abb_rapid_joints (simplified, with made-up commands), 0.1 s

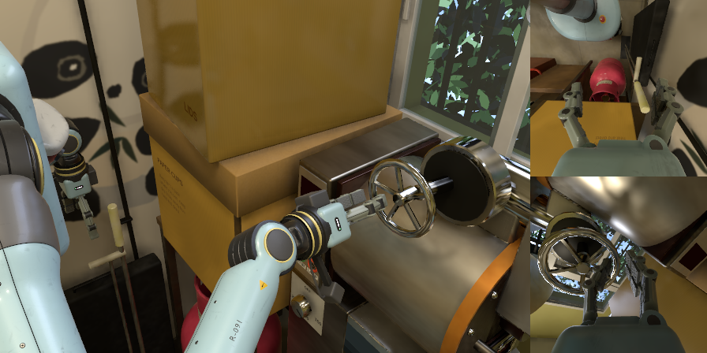R joints -12 52 133 5 -36 12, 502 -329 1182, 98 13 -17, -21 80 -56, 25. L joints -27 1 137 0 -110 1, 202 243 903, 0 0 -100, 0 100 0, 104. Torso joints 570. Camera 12 -738 1650, 48 67 -56, 81 -58 0
T_ROB_R: MoveAbsJ [-12.1,52.3,133.0,4.8,-35.5,12.1], v10, fine, tool0;
T_ROB_R: g_MoveTo 25.1;
T_ROB_L: MoveAbsJ [-26.7,0.5,136.8,0.5,-109.6,0.5], v10, fine, tool0;
T_ROB_L: g_MoveTo 104.0;
Set_torso [570.4];

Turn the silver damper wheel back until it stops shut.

T_ROB_R: MoveAbsJ [-10.4,51.6,131.1,9.5,-33.6,7.3], v200, fine, tool0;
T_ROB_L: MoveAbsJ [-26.7,0.6,136.8,0.5,-109.6,0.5], v10, fine, tool0;
